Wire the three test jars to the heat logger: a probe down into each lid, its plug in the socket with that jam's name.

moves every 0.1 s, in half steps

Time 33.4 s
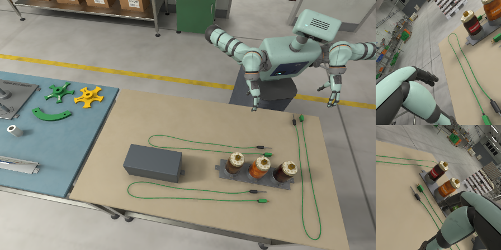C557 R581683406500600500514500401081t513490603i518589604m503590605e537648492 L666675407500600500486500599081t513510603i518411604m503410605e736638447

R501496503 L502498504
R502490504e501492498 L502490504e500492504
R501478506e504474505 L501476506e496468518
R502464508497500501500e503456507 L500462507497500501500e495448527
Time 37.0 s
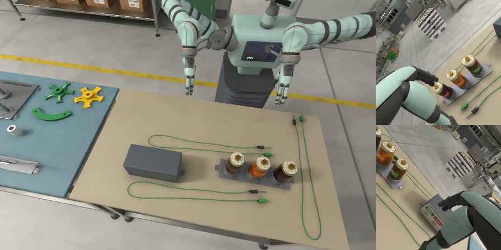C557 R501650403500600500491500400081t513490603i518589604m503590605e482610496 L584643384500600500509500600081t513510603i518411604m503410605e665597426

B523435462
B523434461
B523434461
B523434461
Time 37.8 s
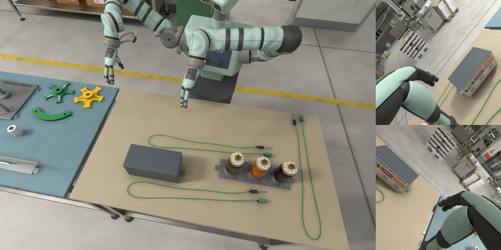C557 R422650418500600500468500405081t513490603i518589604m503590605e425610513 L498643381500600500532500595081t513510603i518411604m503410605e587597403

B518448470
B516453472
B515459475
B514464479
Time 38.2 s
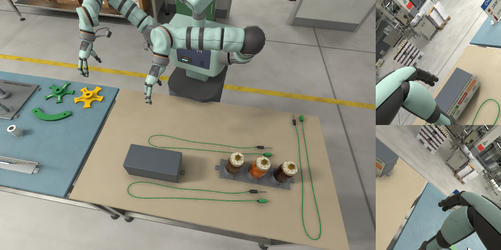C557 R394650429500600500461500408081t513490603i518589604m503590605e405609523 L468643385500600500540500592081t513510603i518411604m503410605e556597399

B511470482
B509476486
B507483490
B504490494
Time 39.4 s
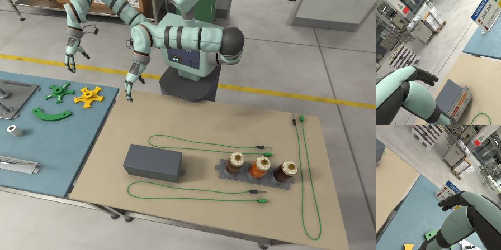C557 R382650434500600500457500410081t513490603i518589604m503590605e394610529 L453643387500600500543500590081t513510603i518411604m503410605e538597398

hold
hold
hold
L500494496
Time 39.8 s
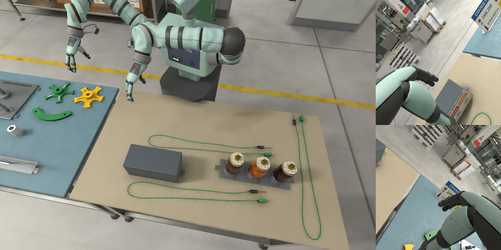C557 R382650434500600500457500410081t513490603i518589604m503590605e394610529 L454642387500600500543500590081t513510603i518411604m503410605e539597398

L503488480501502503500e504518482
L509480456500502507500e515538465
L519472427501500510500e521552454
L538472394503496511500e529570445
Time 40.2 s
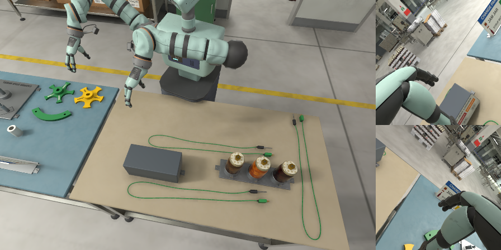C557 R382650434500600500457500410081t513490603i518589604m503590605e394610529 L455638374495600501544501590081t513510603i518411604m503410605e542604391

L563476360503488511500e539584442
L602492333503480507500e553594446
L647514316503472502500e563602452
Re498502499 L695544312507464497500e575612462
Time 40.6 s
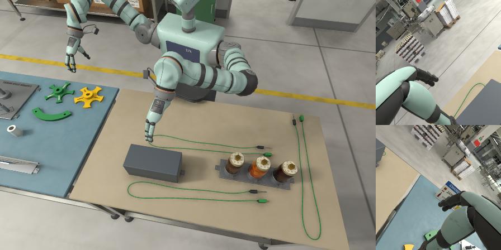C557 R382650434500600500457500410081t513490603i518589604m503590605e394610529 L481639336491599504528499596081t513510603i518411604m503410605e554624379

L735572326512458489500e584606479
L765592359516456482500e584598493
L775604403519458477500e581588503
L764602447522460476500e576576514
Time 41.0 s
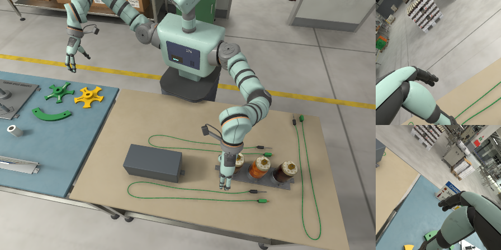C557 R382650433500600500457500410081t513490603i518589604m503590605e393610530 L538660308500599517495483598081t513510603i518411604m503410605e573646377

L733588485524466477500e564558519
L689570507522474480500e549540516
L634548515517482484500e534528517
L578526515509490489500e521514508
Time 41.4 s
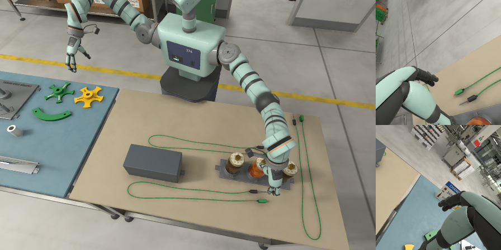C557 R383650434500600500457500410081t513490603i518589604m503590605e394610529 L576674309507595532476471593081t513510603i518411604m503410605e585656381

L530508509504496493500
hold
hold
hold
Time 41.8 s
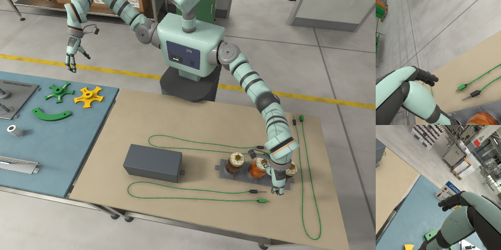C557 R382650434500600500457500410081t513490603i518589604m503590605e394610529 L578675310509594533474470592081t513510603i518411604m503410605e586656382

hold
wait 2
L501494506
hold
hold
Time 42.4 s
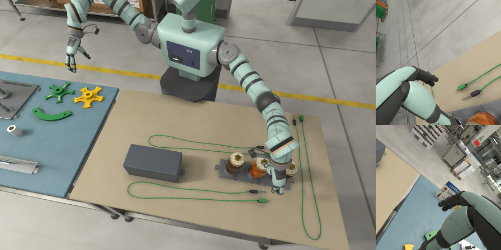C557 R382650434500600500457500410081t513490603i518589604m503590605e394610529 L578674310509594533474471592081t513510603i518411604m503410605e587656382

hold
L500518504t500496501i500504501m500504500
L498540503t500490501i500510501m500510500
L501556503t500489501i500512501m500512500
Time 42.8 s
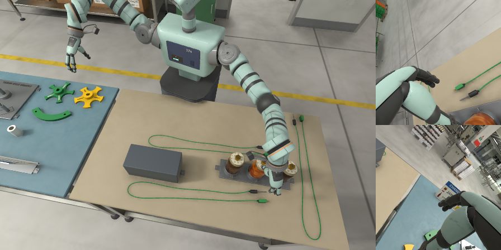C557 R382650434500600500457500410081t513490603i518589604m503590605e394610529 L577679310509594533474470592079t513506604i518416605m504414605e588659383

L502564501t500487500i500512500m500512500
L501568503t500489500i500511500m500512500
L501570503t500489500i500511500m500512500
L501568503t500488500i500511500m500512500
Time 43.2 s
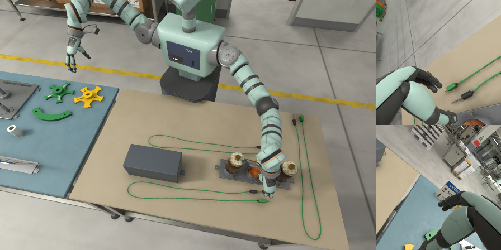C557 R382650434500600500457500410081t513490603i518589604m503590605e394610529 L578697310509594533474470592046t513491605i518432606m504432605e590667385

L500568504t500487499i500506499m500503499
L500568504t500500499i500502500m500501500
L501564503499498502500t500498500i500502500m500503500
L501550503t501488497i500510498m500506499
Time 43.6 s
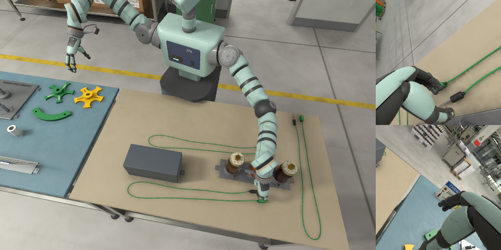C557 R382650434500600500457500410081t513490603i518589604m503590605e394610529 L578712310508594533474470592035t513484604i518437605m504436605e591674387

L499532502t500499500i500502500m500501500
L499514502t500493499i500505499m500503499
Lt499506502i500496501m500500501
L501496503t500504501
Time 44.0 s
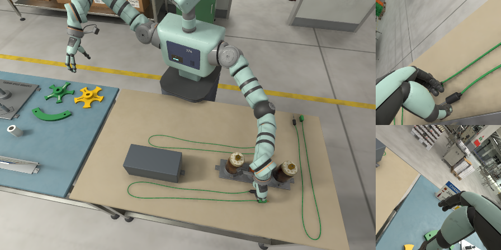C557 R382650434500600500457500410081t513490603i518589604m503590605e394610529 L577715310508594533474470592028t513480604i518441605m504439605e590676388

hold
L501500503t500502500
L502518501498502499500i500499500
L503538499
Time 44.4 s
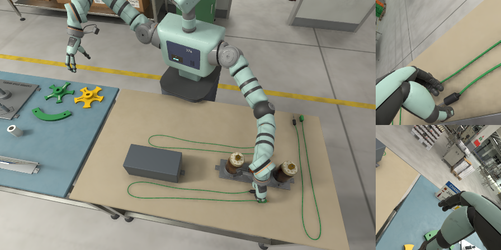C557 R382650434500600500457500410081t513490603i518589604m503590605e394610529 L577717310509594532474471592032t513483604i518439605m504438605e590676388

L504538500
L502530501
L501516503m500499500
hold
